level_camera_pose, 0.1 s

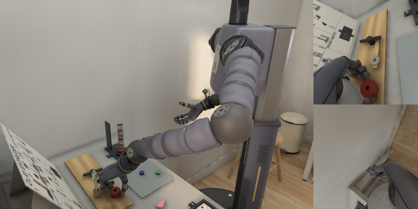R 124 543 1222, -97 -11 -22, -17 95 26, 96, tips 15 -12 123, 21 106 124, 4 106 125, -13 107 122, -28 104 102. L -149 605 667, 0 100 0, 94 0 -34, 48, tips 15 -16 124, 23 -78 125, 6 -78 125, -10 -40 66, -21 -39 60. Base. Camera 638, 0 38 93, 100 0 0
R531636556403489478483595526096t500500500i500500500m500500500r500500500l500500500 L463651417500600500594500466048t500500500i500500500m500500500r500500500l500500500 B500500500

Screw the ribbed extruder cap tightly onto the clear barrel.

L463652417500600500594500466048
